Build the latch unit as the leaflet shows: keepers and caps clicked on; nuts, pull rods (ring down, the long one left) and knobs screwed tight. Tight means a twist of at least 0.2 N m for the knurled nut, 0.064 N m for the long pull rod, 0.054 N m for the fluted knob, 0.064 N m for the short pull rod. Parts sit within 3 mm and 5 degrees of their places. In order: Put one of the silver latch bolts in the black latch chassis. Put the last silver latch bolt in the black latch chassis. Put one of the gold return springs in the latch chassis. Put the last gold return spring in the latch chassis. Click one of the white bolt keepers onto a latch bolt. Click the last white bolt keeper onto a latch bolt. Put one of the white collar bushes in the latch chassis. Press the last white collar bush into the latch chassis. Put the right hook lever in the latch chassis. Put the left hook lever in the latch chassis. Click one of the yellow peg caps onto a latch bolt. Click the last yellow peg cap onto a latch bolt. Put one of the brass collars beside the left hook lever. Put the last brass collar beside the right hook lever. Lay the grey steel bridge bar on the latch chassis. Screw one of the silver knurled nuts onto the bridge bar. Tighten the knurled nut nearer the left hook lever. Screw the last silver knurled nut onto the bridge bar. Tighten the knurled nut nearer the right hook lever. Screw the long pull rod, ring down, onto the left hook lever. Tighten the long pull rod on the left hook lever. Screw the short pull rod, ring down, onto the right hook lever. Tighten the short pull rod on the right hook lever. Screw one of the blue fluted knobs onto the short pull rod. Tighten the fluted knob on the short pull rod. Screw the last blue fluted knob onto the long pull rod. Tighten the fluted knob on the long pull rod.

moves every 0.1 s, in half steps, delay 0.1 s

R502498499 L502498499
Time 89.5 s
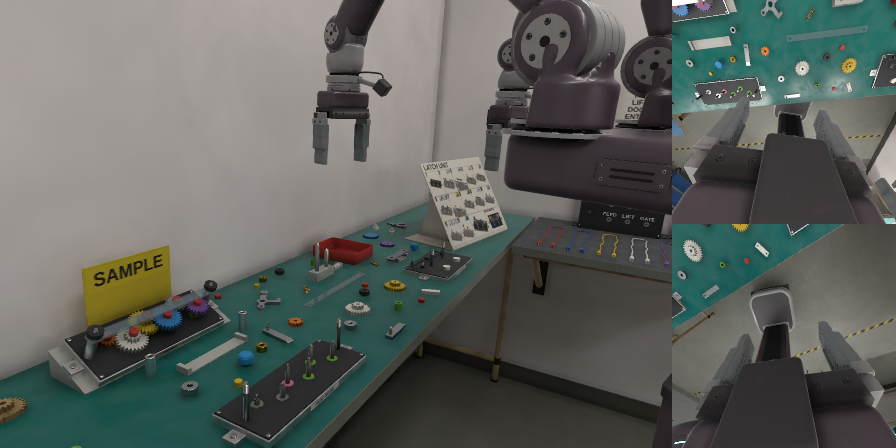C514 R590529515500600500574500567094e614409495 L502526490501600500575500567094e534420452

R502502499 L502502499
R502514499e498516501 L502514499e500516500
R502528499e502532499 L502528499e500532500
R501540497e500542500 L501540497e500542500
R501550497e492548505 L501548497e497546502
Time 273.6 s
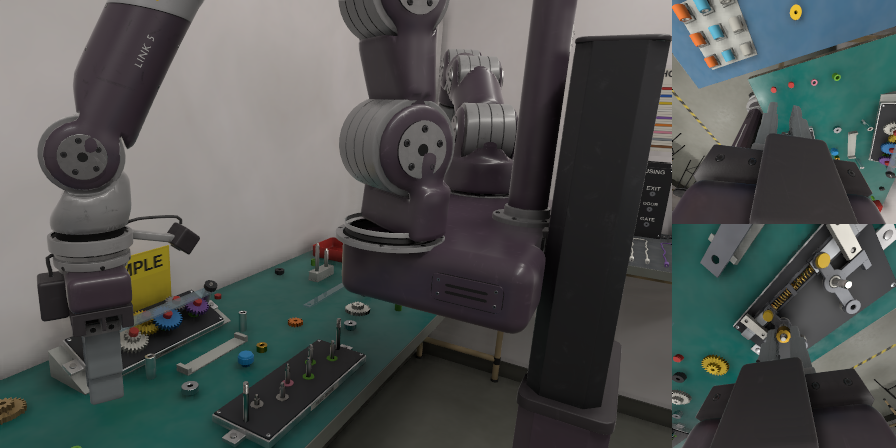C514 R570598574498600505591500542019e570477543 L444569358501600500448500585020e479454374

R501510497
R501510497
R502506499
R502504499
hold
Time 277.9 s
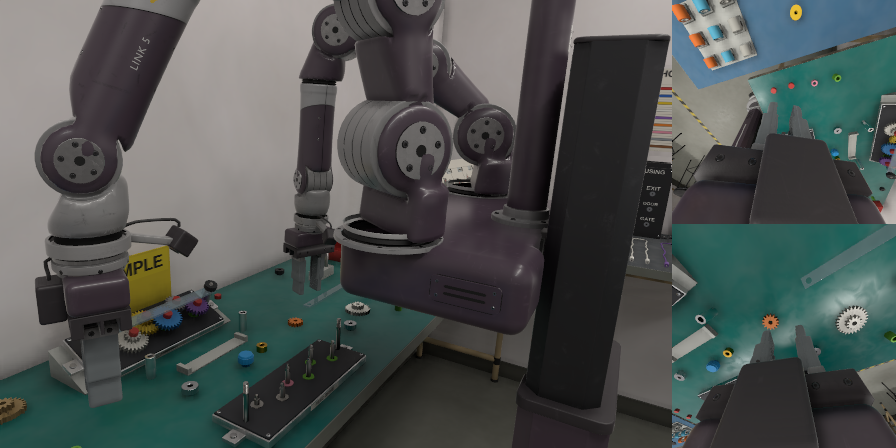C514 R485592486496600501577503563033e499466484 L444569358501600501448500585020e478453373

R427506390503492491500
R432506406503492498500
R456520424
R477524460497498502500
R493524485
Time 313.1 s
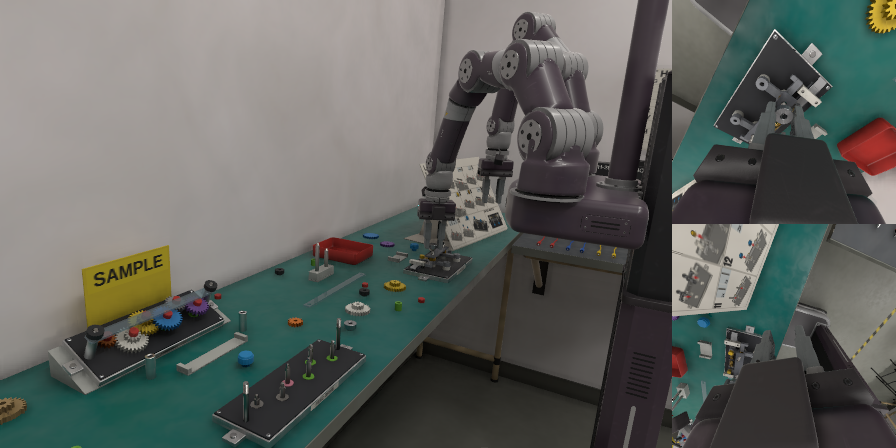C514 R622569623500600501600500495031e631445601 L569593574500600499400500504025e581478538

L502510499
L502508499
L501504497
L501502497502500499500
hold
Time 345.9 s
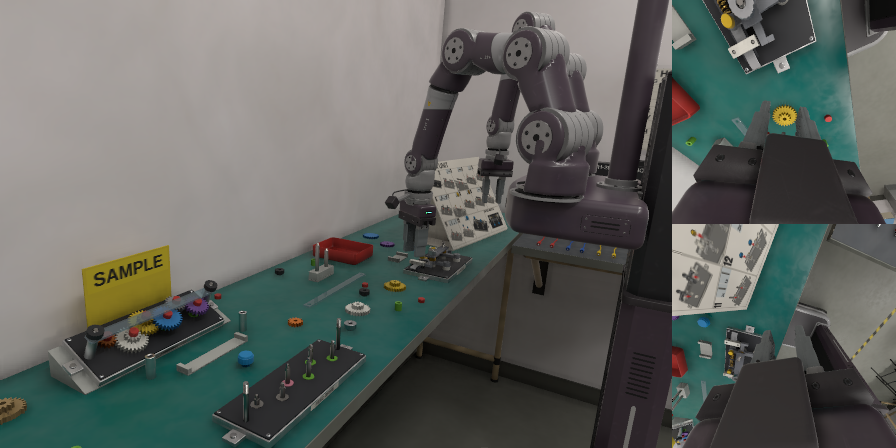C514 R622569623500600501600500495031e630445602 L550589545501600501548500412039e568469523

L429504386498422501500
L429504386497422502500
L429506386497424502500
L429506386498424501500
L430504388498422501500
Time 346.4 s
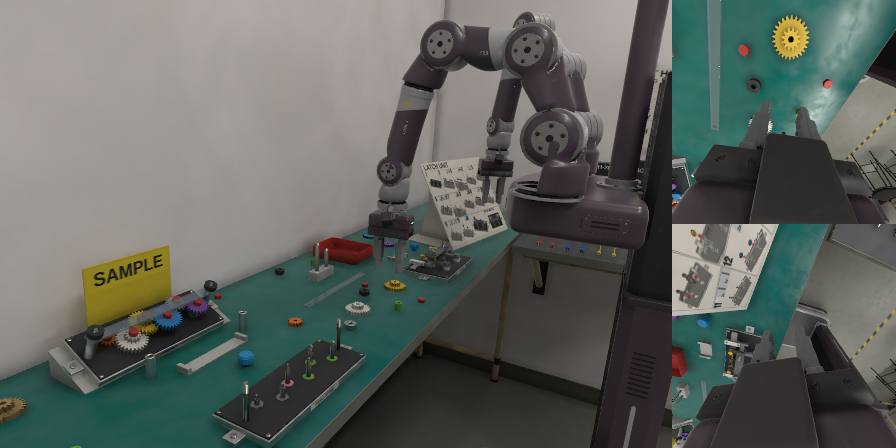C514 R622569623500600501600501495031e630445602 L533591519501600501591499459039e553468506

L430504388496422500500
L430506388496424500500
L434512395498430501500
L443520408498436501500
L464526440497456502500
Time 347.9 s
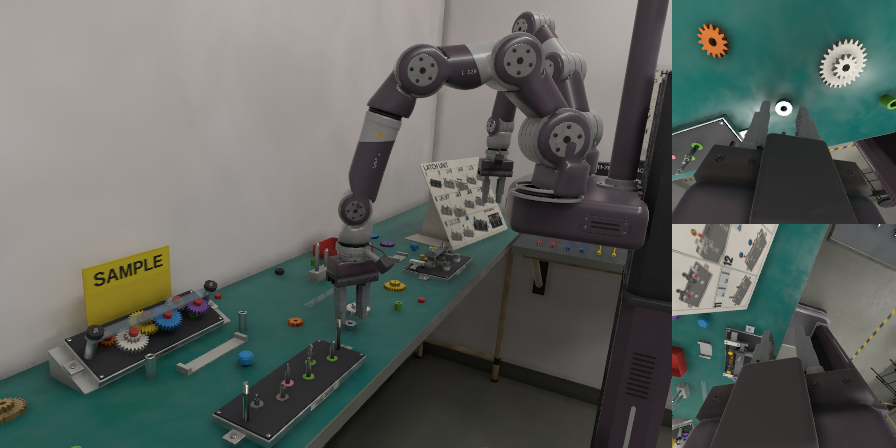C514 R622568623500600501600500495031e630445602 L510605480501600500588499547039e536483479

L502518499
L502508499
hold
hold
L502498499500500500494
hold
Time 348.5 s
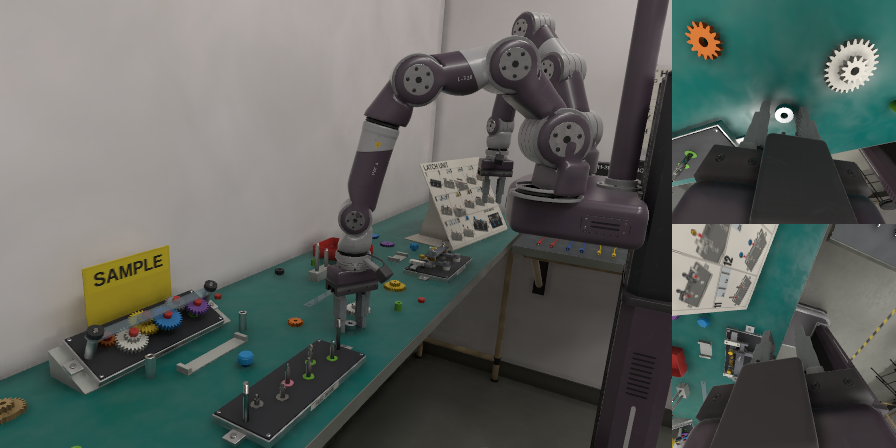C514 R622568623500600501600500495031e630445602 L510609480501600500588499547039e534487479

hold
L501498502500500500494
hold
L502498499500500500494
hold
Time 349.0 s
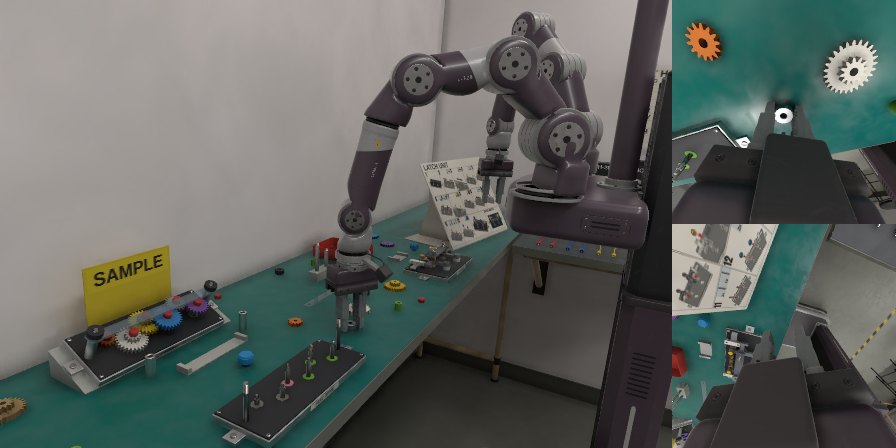C514 R622569623500600501600500495031e630445602 L510609480501600500588499547027e534487479

hold
R506496501500502500500 L502496499
R525486517500510500500 L502484499501500502494
R550478537500522500500 L502468499e516474502
R574484555500530500500 L502448499e525462503
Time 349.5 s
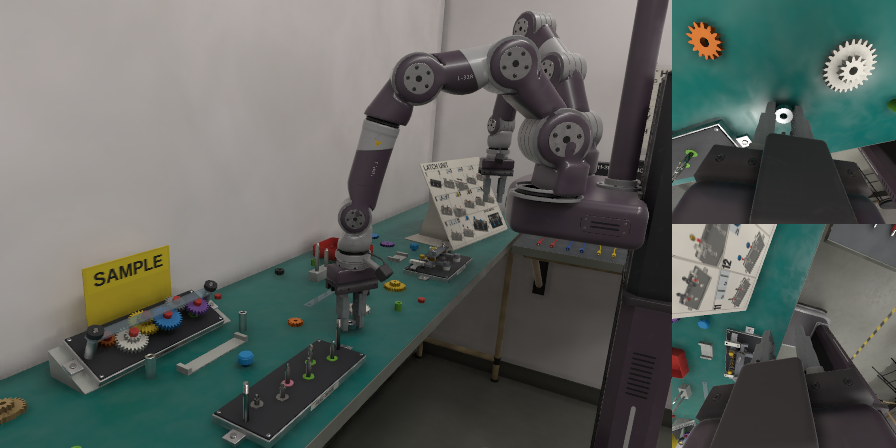C514 R624567625500600501600500492031e632445602 L510608480501600500588499547025e535485479

R586498563500534500500 L507436507499496498500e528452506
R571512551499528498500e539522534 L527444542499472498500e528450529
R545522533501520497500e523524528 L548458578500448500500
R521516515501510497500e510516515 L560476600502438499500
Re502504503 L566486605502436499500
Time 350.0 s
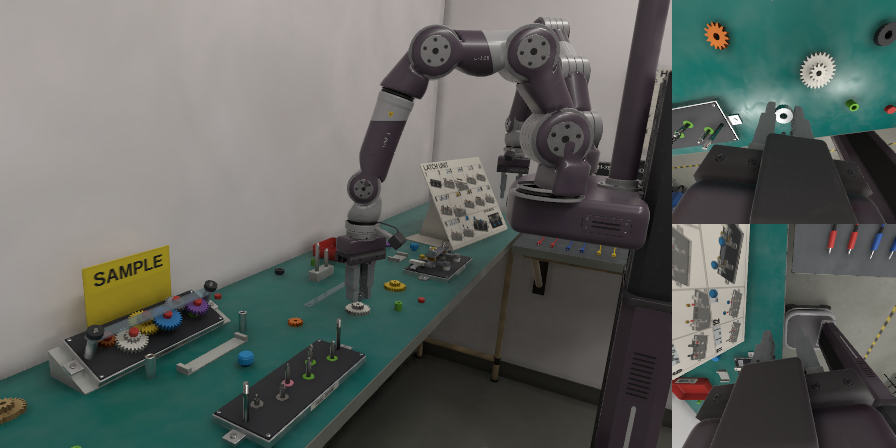C514 R641568638499600500595501467031e644448608 L515594488500600499577501564025e543473485

L568492606502436499500
L570492607503434498500
L570492607503434498500
L570494607503434498500
L568494606504436500500
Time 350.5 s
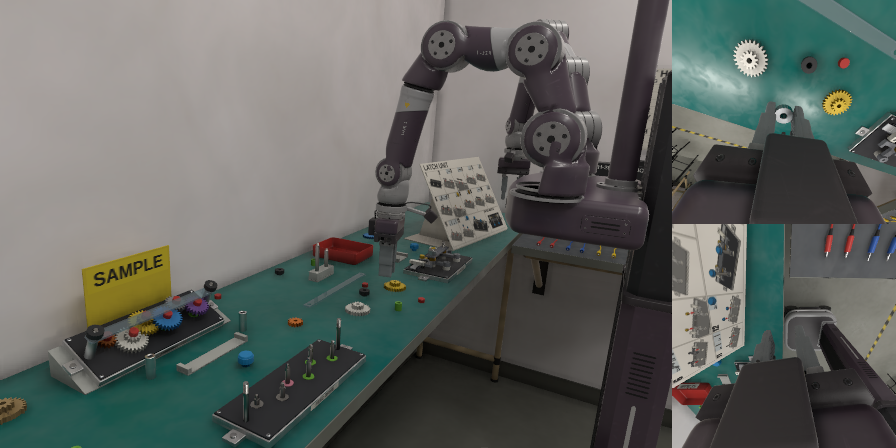C514 R642569639500600501594500466031e644448609 L533591517500600498526502596025e554469505

L568492606504436500500
L570492607503434498500
L571492606503434498500
L570492607503436498500
L568492606503436498500
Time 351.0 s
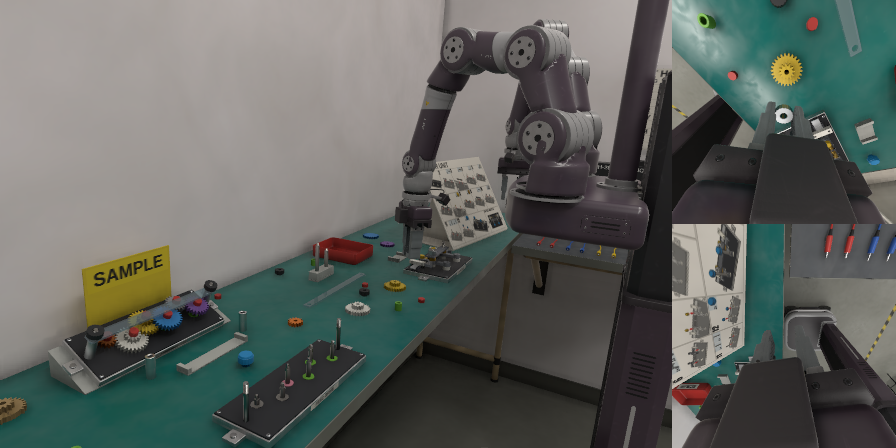C514 R642569639500600501594500466031e644448609 L551589546499600499466501594025e568469523

L568492606503434498500
L568492606503434498500
L568494606502436499500
L568494606502436499500
L563498597502440499500
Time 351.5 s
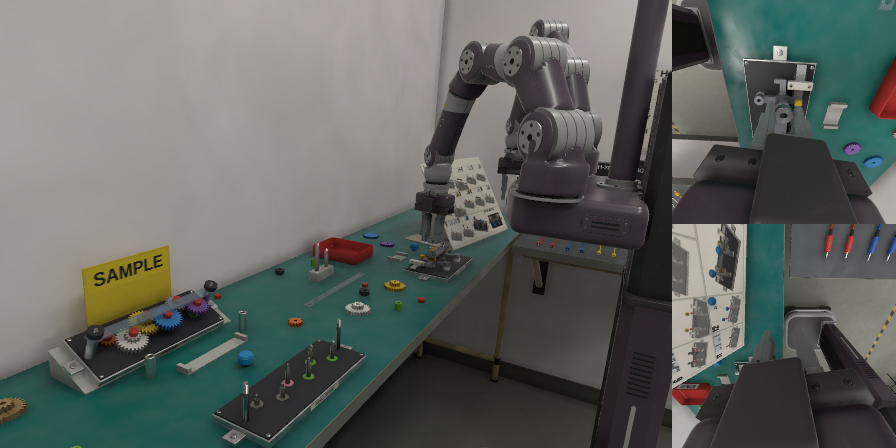C514 R642569639500600501594500466031e644448609 L567588572500600499422501563025e581474536

L554506584503448501500
L536514555503464501500
L520518527503478498500
L508512509503490498500
hold
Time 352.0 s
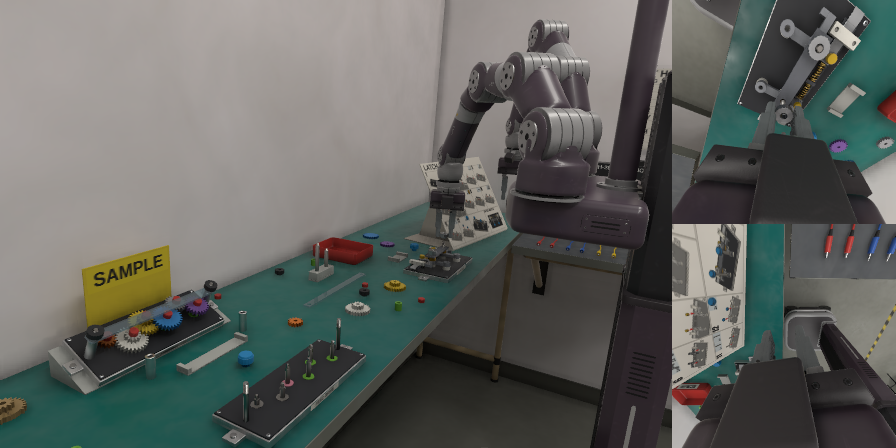C514 R642569639500600501594500466031e644448609 L581590593500600499402500521025e588483545

L501500497
hold
L501500497500500500490
L501502497
L500506496
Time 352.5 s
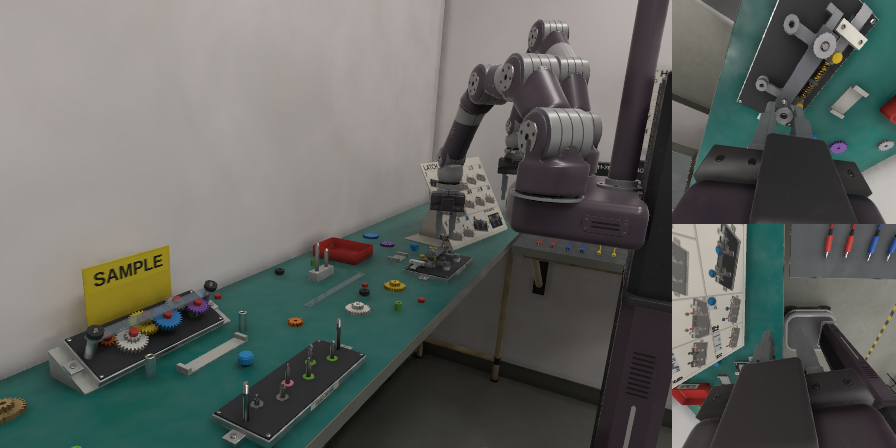C514 R642569639500600501594500466031e644448609 L581591594500600500402501520025e589484546

L501508497
L501506497
L501502497
L501502497
L501502497
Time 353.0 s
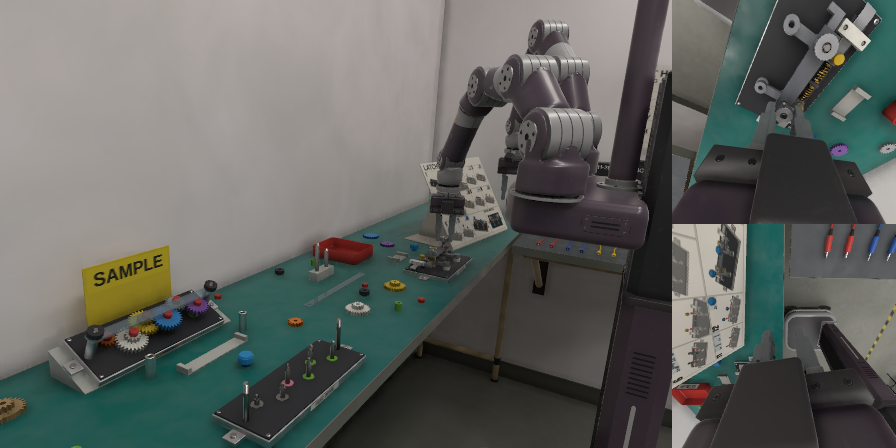C514 R642569639500600501594500466031e644448609 L581593594501600500402501520025e588485546

L501504497
L501506497
L502508499
L502508499
L501506497
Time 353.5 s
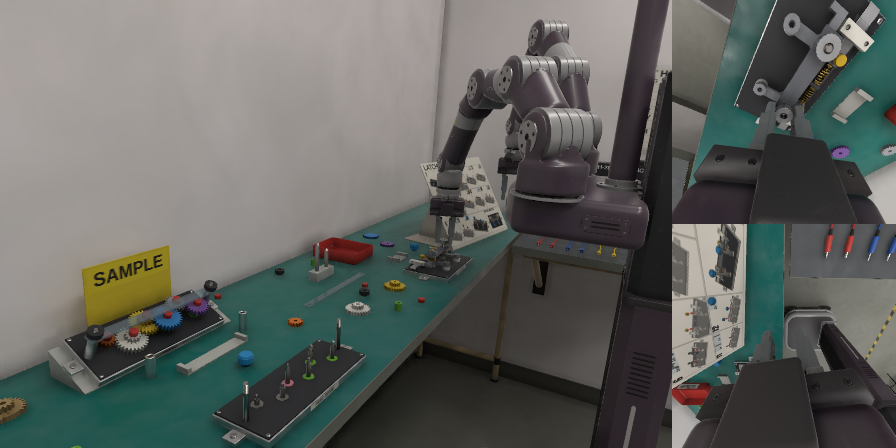C514 R642569639500600501594500466031e644448609 L581595594501600499402501520025e588487547

L502504499
L501498497
hold
hold
hold
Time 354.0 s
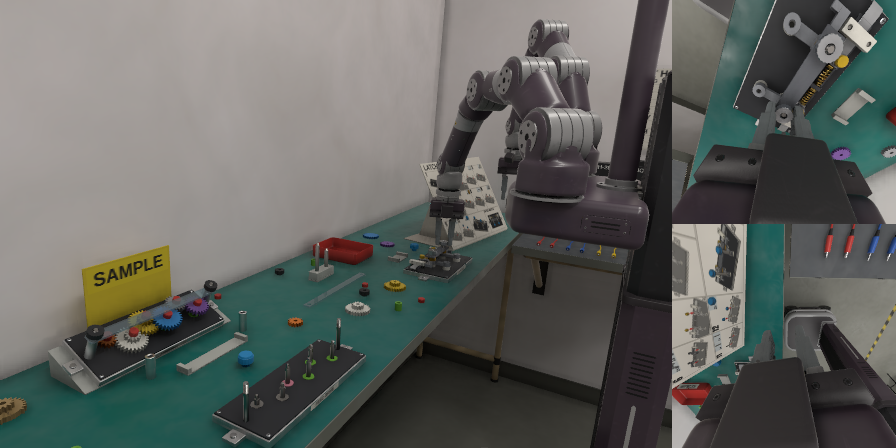C514 R642569639500600501594500466031e644448609 L581596593500600500402501520025e588487547

hold
hold
L502498499500508500500
L502498499500548500500
L502498499500592500500
L502498499500612500500
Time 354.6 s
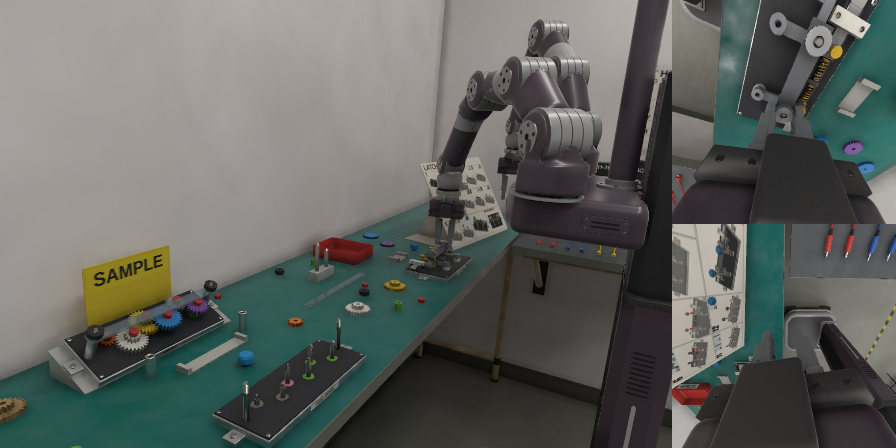C514 R642569639500600501594500466031e644448609 L581596593500600499410501543025e588487547

L502498499500616500500
L502498499500616500500
L502498499502616499500
L502498499502616499500
L502498499500616500500
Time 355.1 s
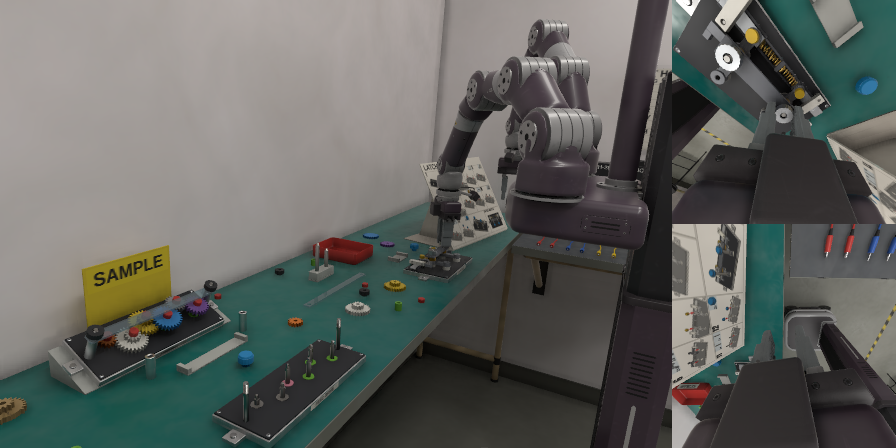C514 R642569639500600501594500466031e644448609 L581596593501600499497501600025e588487547

L502498499500616500500
L502498499502616499500
L502498499502616499500
L502498499500616500500
L502498499500616500500
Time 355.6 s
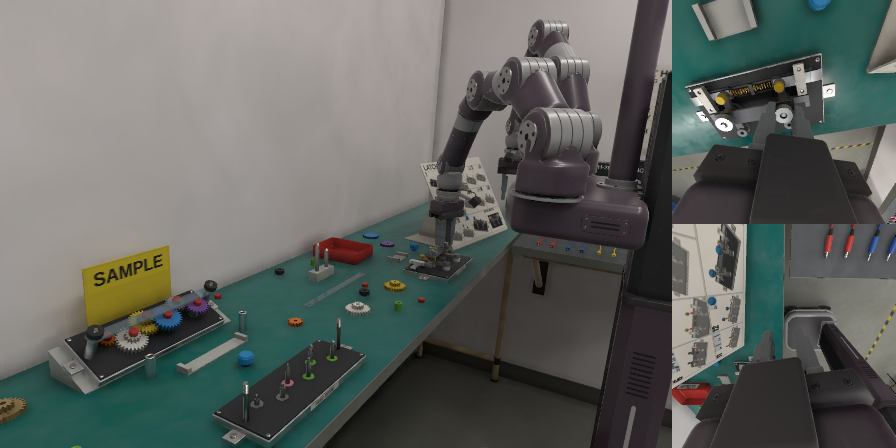C514 R642569639500600501594500466031e644448609 L581596593501600499582500557025e588487547

L502500499502616499500
L502500499502616499500
L502500499500616500500
L502500499500616500500
L502500499502616499500
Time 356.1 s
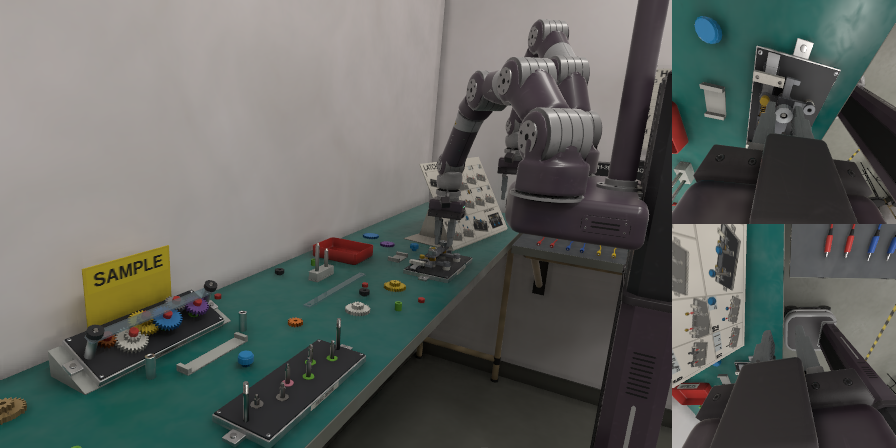C514 R642569639500600501594500466031e644448609 L581596593500600499588499453025e588487547

L502500499502616499500
L502500499500616500500
L503500501500616500500
L503500501500616500500
L503500501502618499500
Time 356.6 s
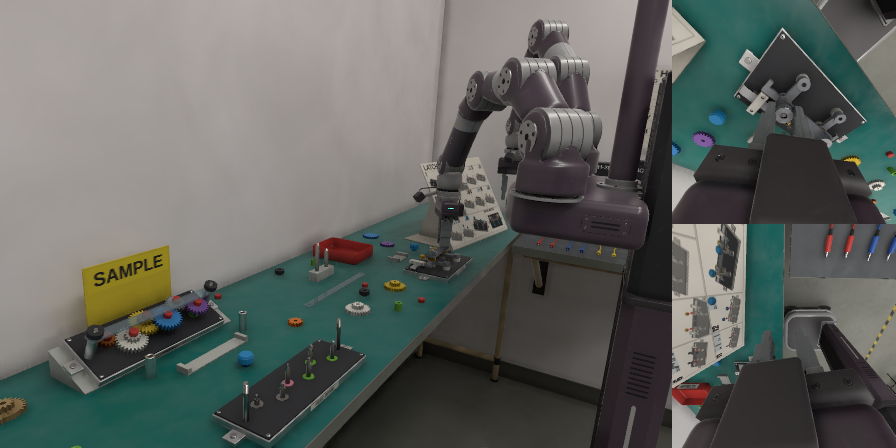C514 R642569639500600501594500466031e644448609 L581596593500600499499499400025e588488547

L503500501502616499500
L503500501500616500500
L503500501502608499500
L502500499502568499500
hold
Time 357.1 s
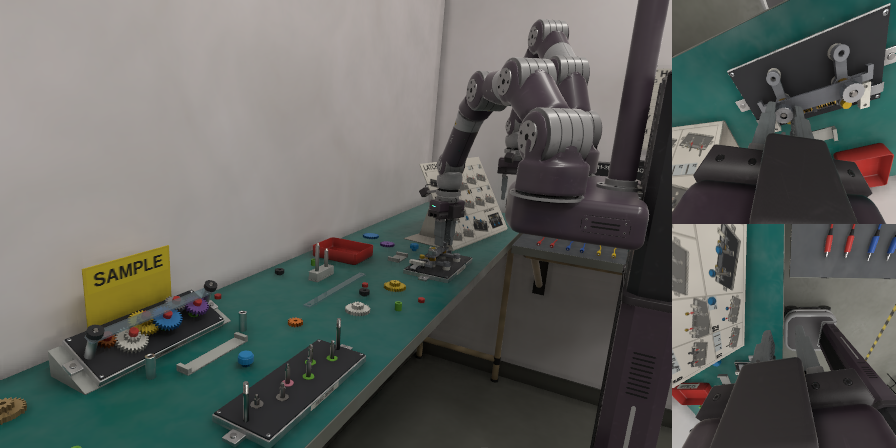C514 R642569639500600501594500466031e644448609 L581596593500600499409499459025e588488547

hold
hold
L501498497500500500500
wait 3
L501498497500500500515
L501498497500500500510
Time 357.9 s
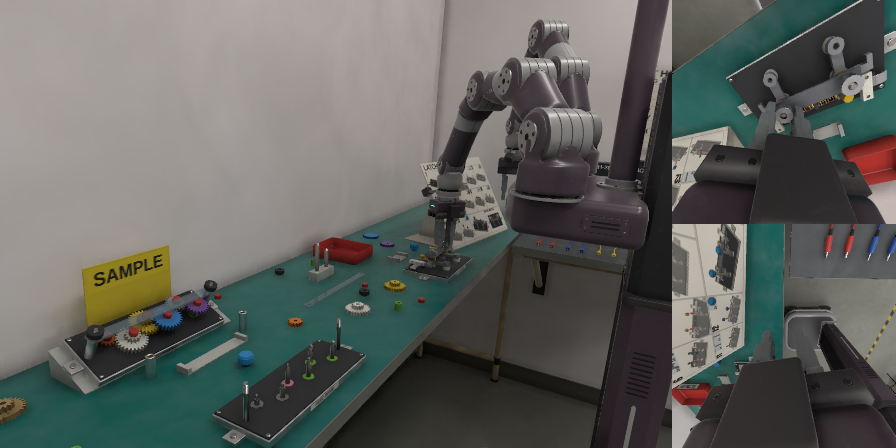C514 R642569639500600501594500466031e644448609 L581596593500600499407499464026e588487547

hold
hold
L501498497502480499500
L502500499502434499500
L502500499500398500500
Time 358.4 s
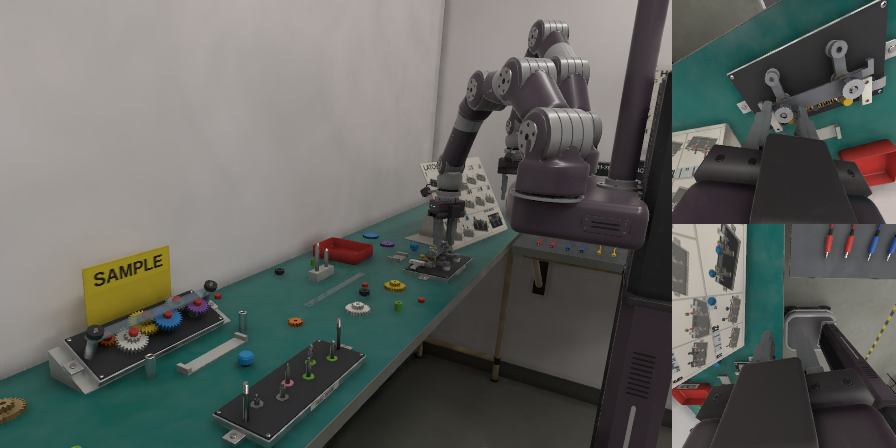C514 R642569639500600501594500466031e644448609 L581596594500600500412500452035e588487547

L502498499500384500500
L502498499500382500500
L501498497500382500500
L501498497500382500500
L501498497500382500500
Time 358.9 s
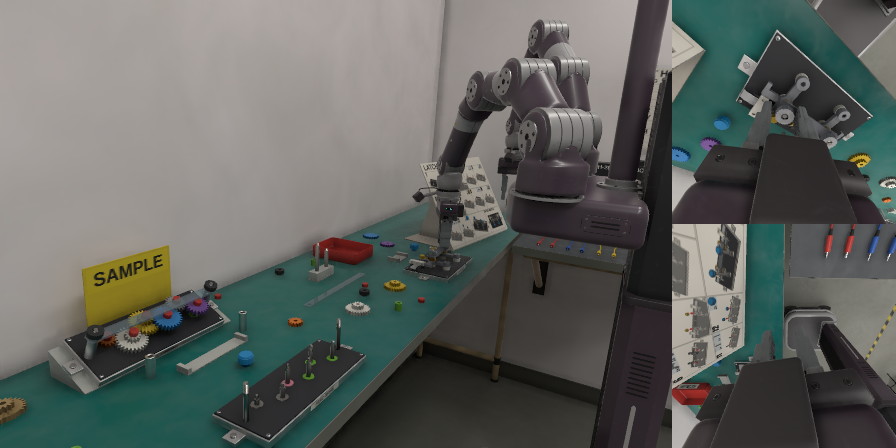C514 R642569639500600501594500466031e644448609 L581596594500600499502499400035e588488547

L501498497500382500500
L501498497500382500500
L501498497500382500500
L501498497500382500500
L501498497500382500500
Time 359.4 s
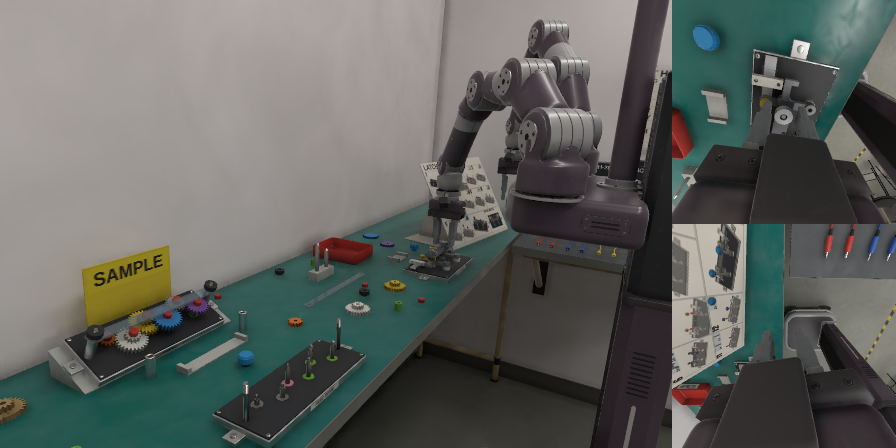C514 R642569639500600501594500466031e644448609 L581596594500600499591500458035e588487547

L501498497500382500500
L501498497500382500500
L501498497500382500500
L501498497500382500500
L501498497500380500500
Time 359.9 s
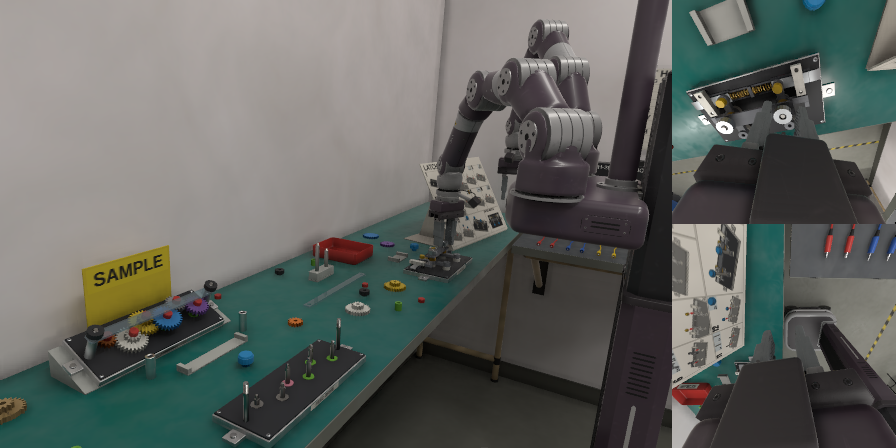C514 R642569639500600501594500466031e644448609 L581596594500600499578501563035e588487548

L501496497500382500500
L501496497500384500500
L501498497501382502500
L501500497501380502500
L502498499501382502500
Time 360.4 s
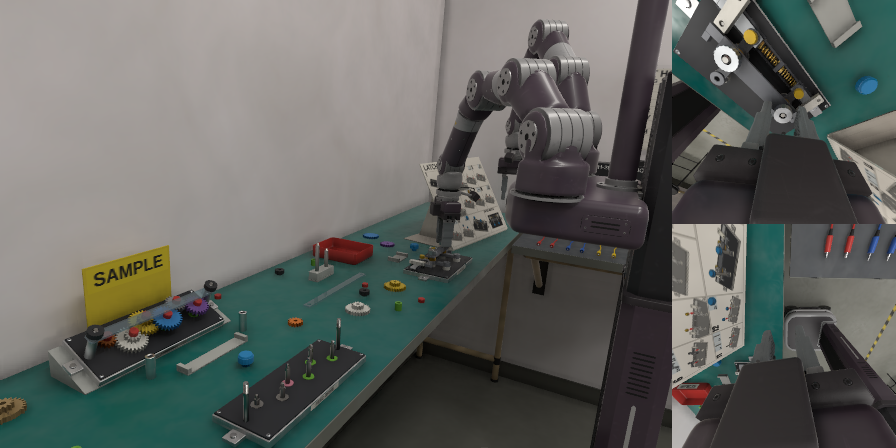C514 R642569639500600501594500466031e644448609 L581596594500600499477501597035e588487548

L502498499500382500500
L501498497502384499500
L501498497501382502500
L501498497501400502500
L501498497501446502500
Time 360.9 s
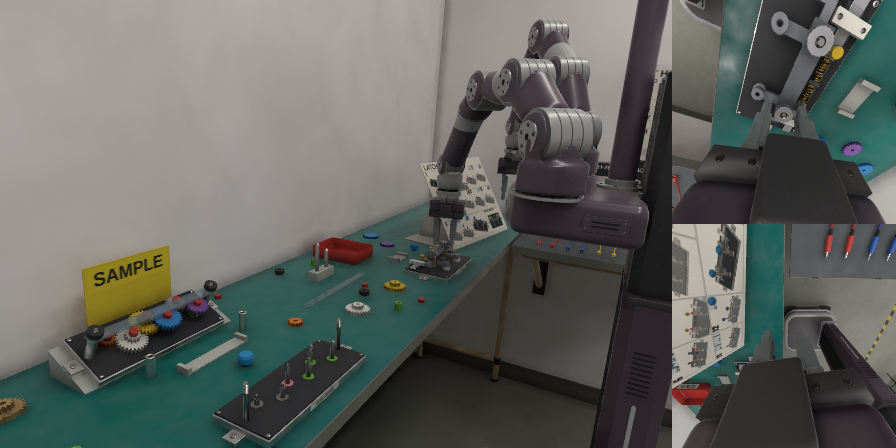C514 R642569639500600501594500466031e644448609 L581596594500600499403500524035e588487548

hold
L501498497500500500500
hold
L501498497500500500465
hold
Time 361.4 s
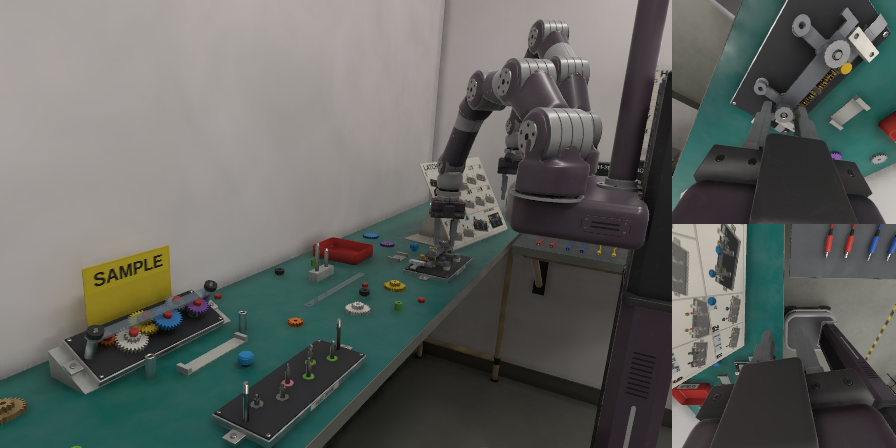C514 R642569639500600501594500466031e644448609 L581596594500600499400500509030e588487548

hold
hold
L501498497500518500500
L501498497500564500500
L501498497500604500500
L501498497500618500500
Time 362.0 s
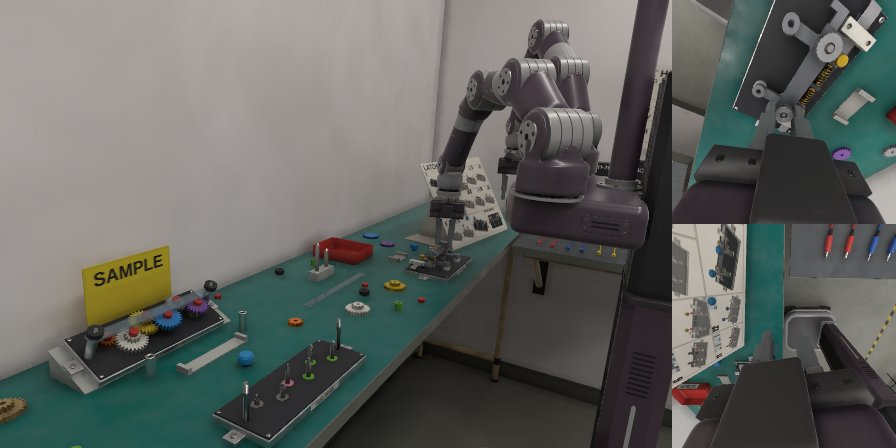C514 R642569639500600501594500466031e644448609 L581596594500600499405500530025e589487548

L501498497500618500500
L501498497500618500500
L499498498500618500500
L499498498500618500500
L500498500500618500500
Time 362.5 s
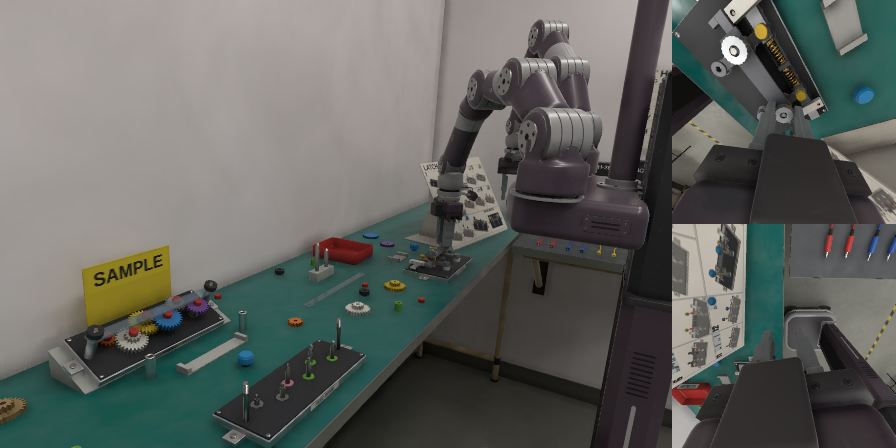C514 R642569639500600501594500466031e644448609 L581596593500600500485500599025e589487547

L500498500500618500500
L500498500500618500500
L500498500500620500500
L500498500500620500500
L500498500500618500500
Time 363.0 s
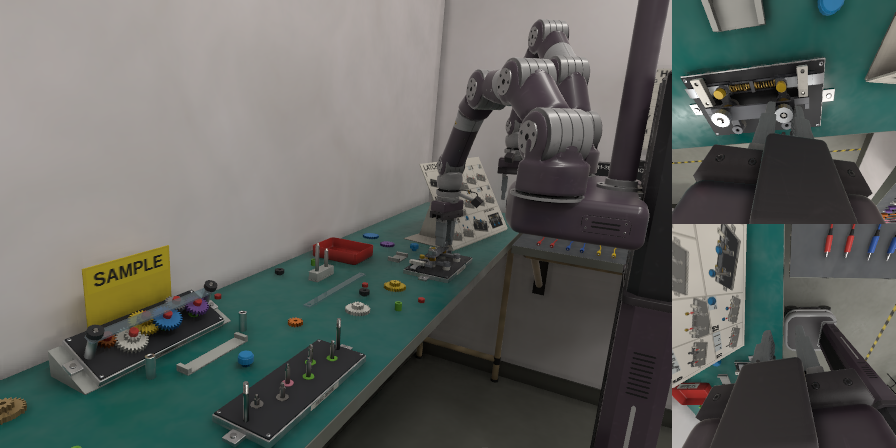C514 R642569639500600501594500466031e644448609 L581596593500600500576500565025e588487547

L501498502500618500500
L501498502500618500500
L501498502502620499500
L501498502502618499500
L503498501502618499500
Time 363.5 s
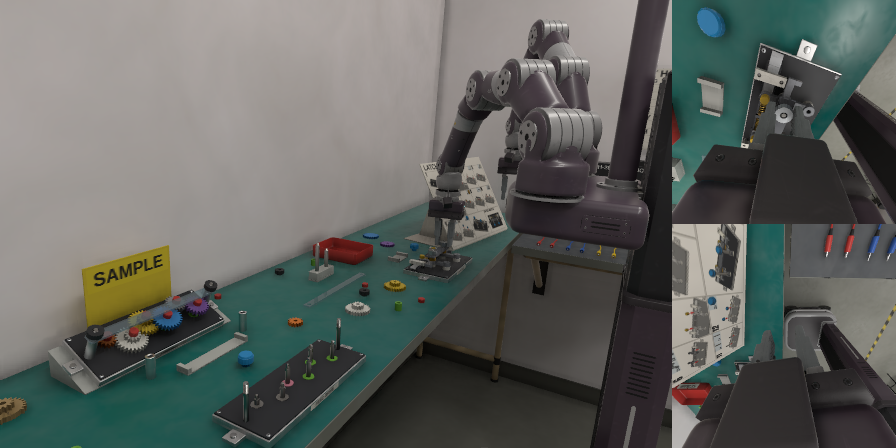C514 R642569639500600501594500466031e644448609 L581596593501600499592499460025e588487548

L503498501502618499500
L503498501502620499500
L503498501502620499500
L503498501500618500500
L502498499500618500500
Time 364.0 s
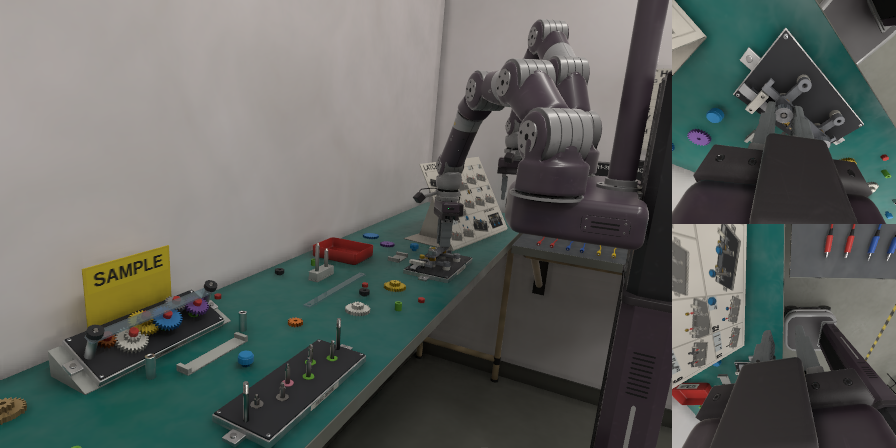C514 R642569639500600501594500466031e644448609 L581596593500600499493499400025e588487548

L503498498502618499500
L503498498502618499500
L503498498500600500500
L502498499500554500500
hold
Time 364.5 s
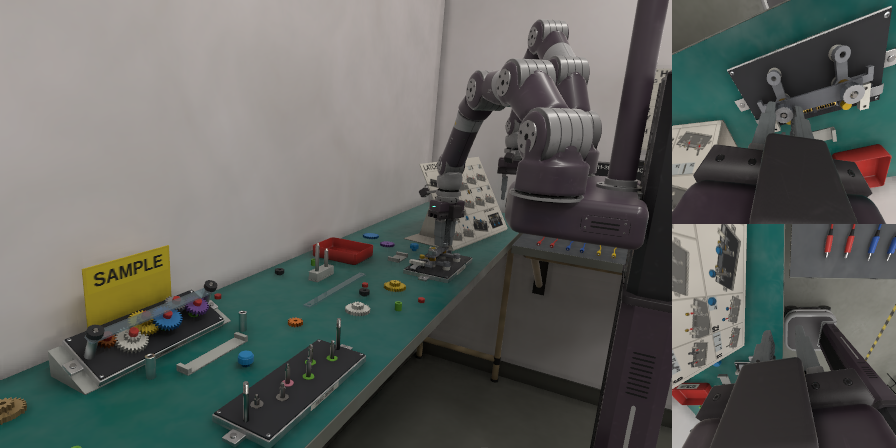C514 R642569639500600501594500466031e644448609 L581596594499600499409499458025e589487548

L501498497502502499500
hold
hold
L501498497500500500515
L501498497500500500510
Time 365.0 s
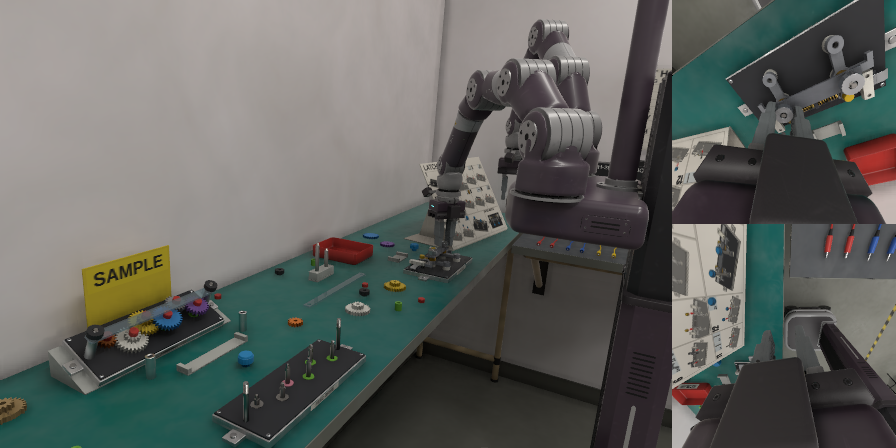C514 R642569639500600501594500466031e644448609 L581596594500600499406499465025e588487548

hold
hold
L502498499500480500500
L502498499500436500500
L501498497500398500500
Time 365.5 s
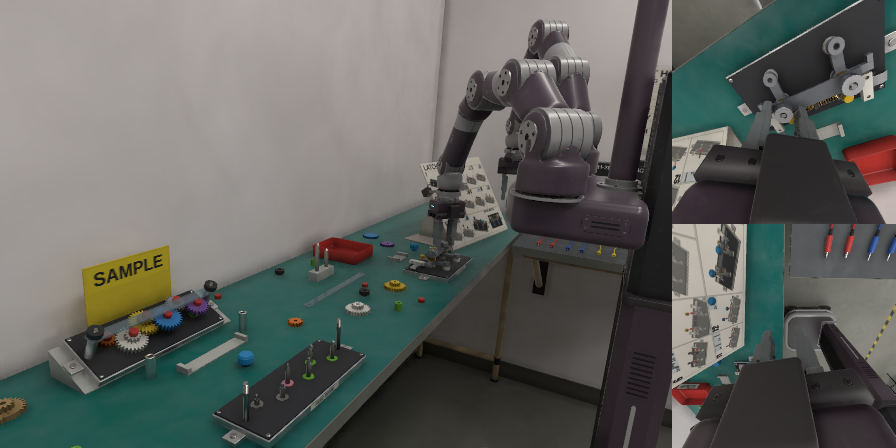C514 R642569639500600501594500466031e644448609 L581596594500600499408499460035e588487548

L501498497500382500500
L501498497500382500500
L501498497500382500500
L502498496500382500500
L502498496500380500500
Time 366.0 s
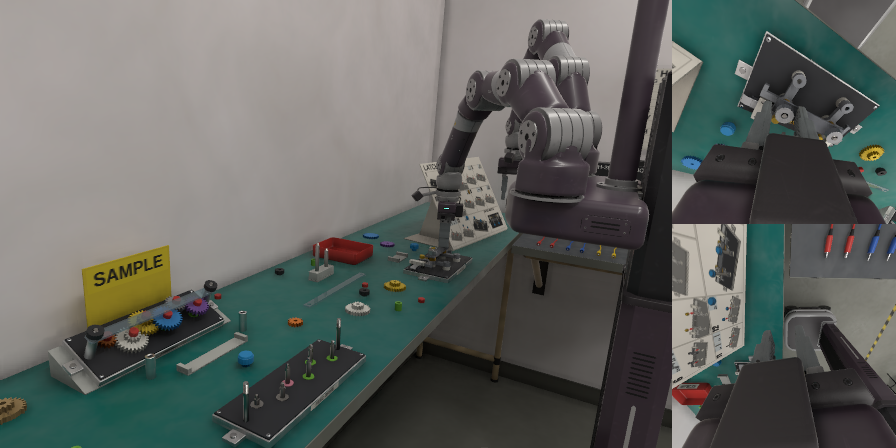C514 R642569639500600501594500466031e644448609 L581596594500600499488499401035e588487548

L501498497500382500500
L501498497500382500500
L501498497500382500500
L501498497500382500500
L502498499500382500500
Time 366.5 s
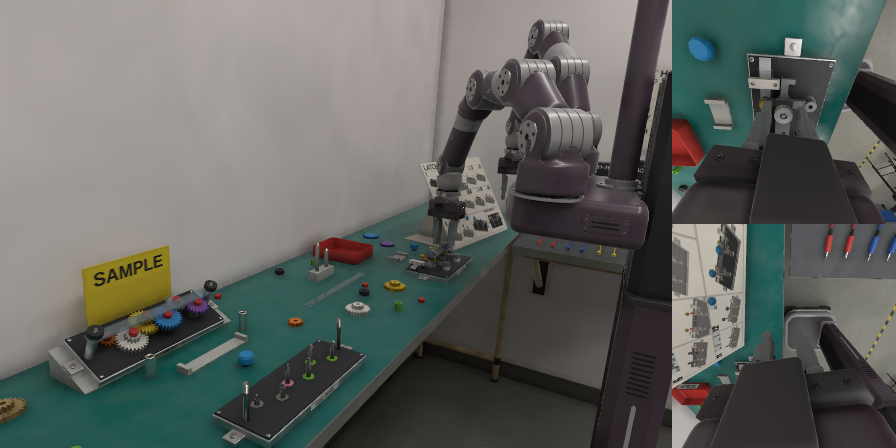C514 R642569639500600501594500466031e644448609 L581596593501600499585499447035e588487548

L502498499500382500500
L501498497500382500500
L501498497500382500500
L499498498500382500500
L499498498500382500500
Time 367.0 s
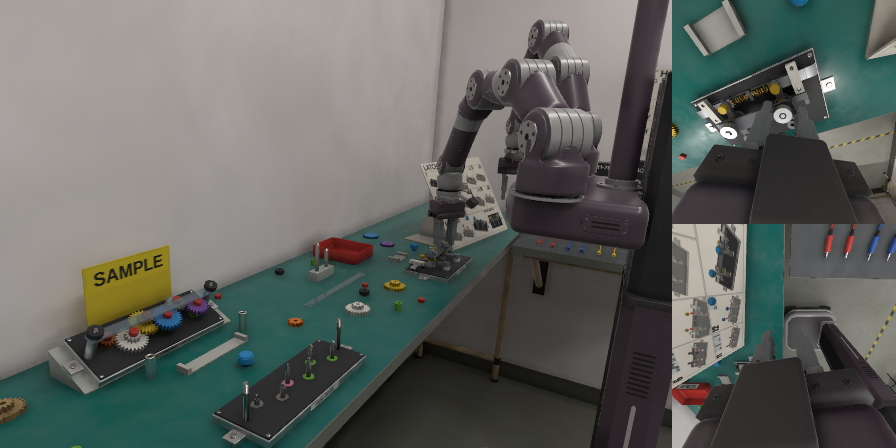C514 R642569639500600501594500466031e644448609 L581596594500600500585500553035e588487548

L501498497500382500500
L502498496502382499500
L501498497502382499500
L501498497500382500500
L501498497500382500500
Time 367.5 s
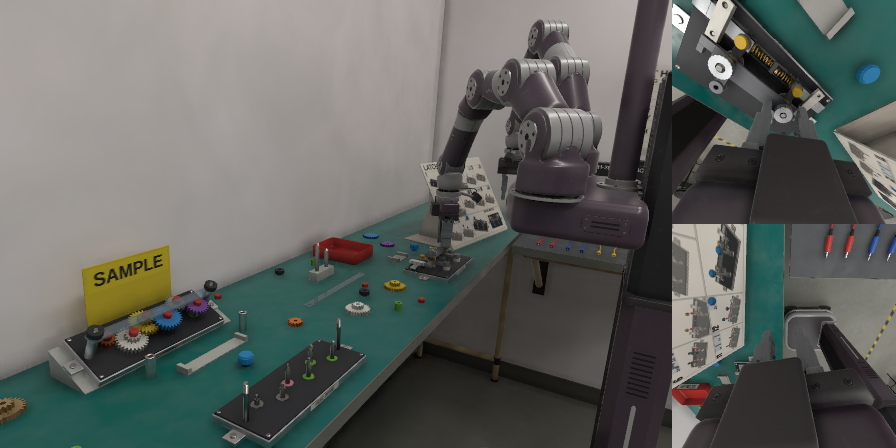C514 R642569639500600501594500466031e644448609 L581596594500600500490500599035e588487548

L501498497500384500500
L501498497500382500500
L501498497500380500500
L501498497500400500500
L501498497500446500500
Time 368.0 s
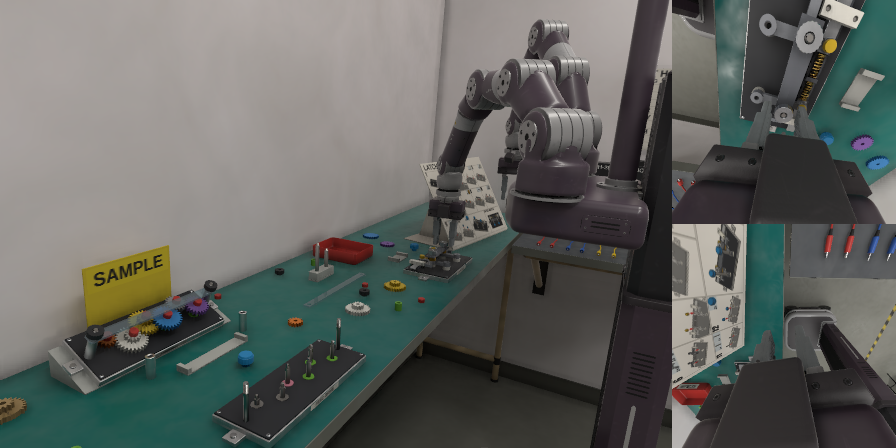C514 R642569639500600501594500466031e644448609 L581596593500600499410501545035e588487548

hold
hold
L502498499500502500465
hold
L501500497
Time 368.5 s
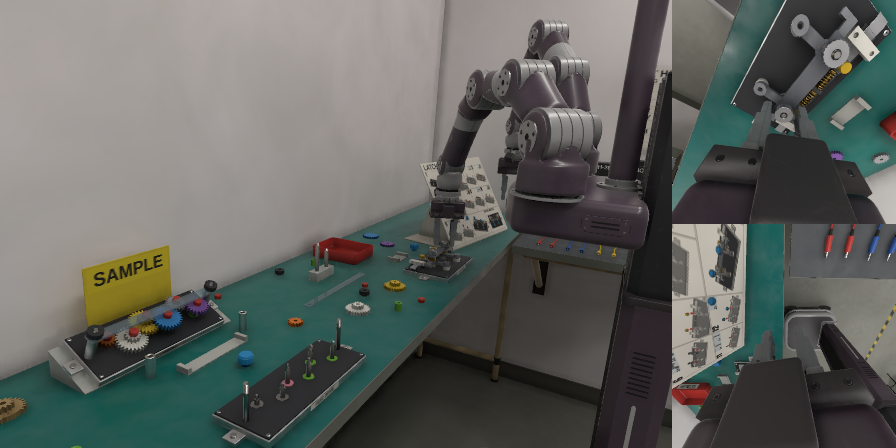C514 R642569639500600501594500466031e644448609 L581596594500600499401500511025e588487548

hold
L501500497500504500500
L501500497500540500500
L501500497500586500500
L501500497501612502500
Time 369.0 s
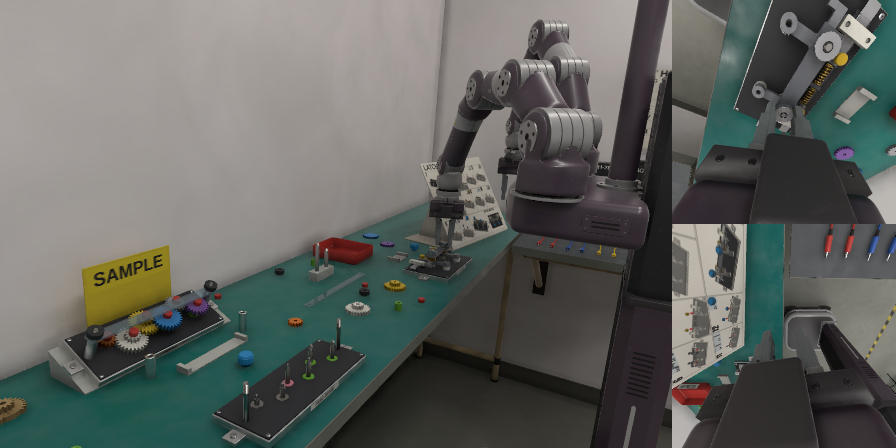C514 R642569639500600501594500466031e644448609 L581596594500600499405501532025e588487548

L501500497500618500500
L501500497500618500500
L499500498500618500500
L499500498500618500500
L499500498502618499500
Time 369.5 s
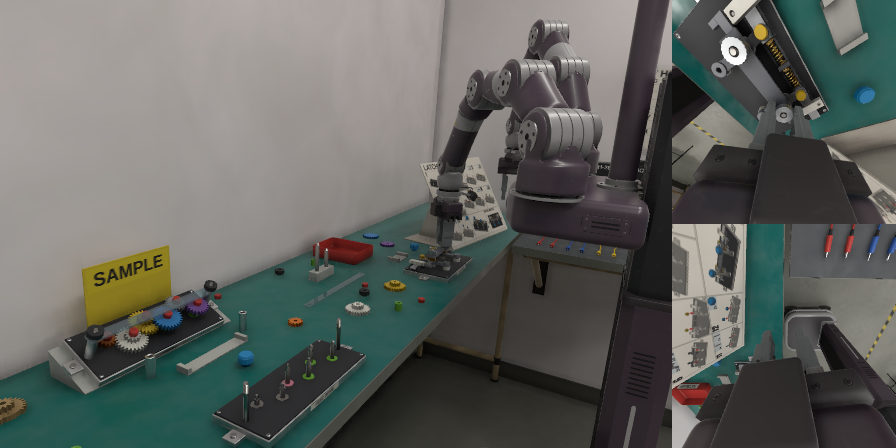C514 R642569639500600501594500466031e644448609 L581596593500600499486501599025e588487548

L500500500500618500500
L500500500500618500500
L500500500500618500500
L500500500500618500500
L500500500502618499500
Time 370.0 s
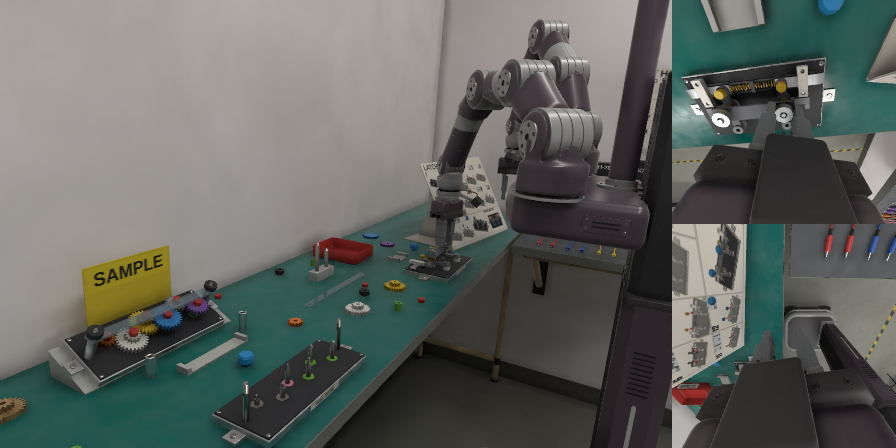C514 R642569639500600501594500466031e644448609 L581596593500600499583500556025e588487548

L500500500502618499500
L500500500500618500500
L501500502501620502500
L501500502502618499500
L503500501502618499500
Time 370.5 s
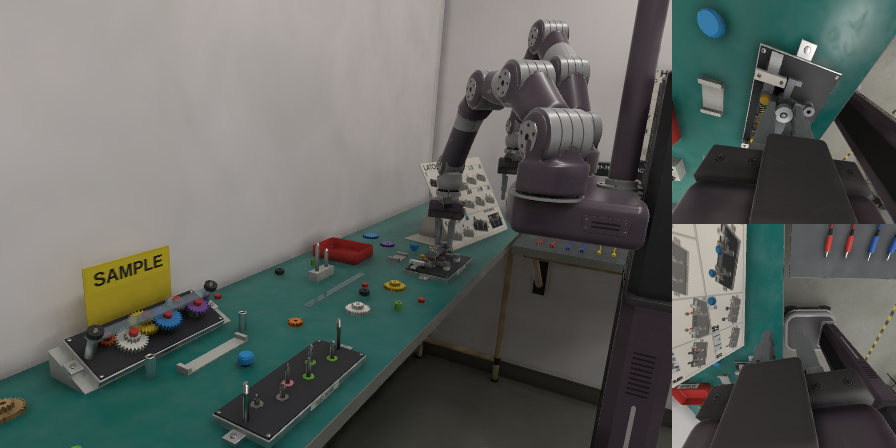C514 R642569639500600501594500466031e644448609 L581596593500600499586499450025e588487548

L503500501502618499500
L503500501502620499500
L503500501502618499500
L502500499502618499500
L502500499502618499500
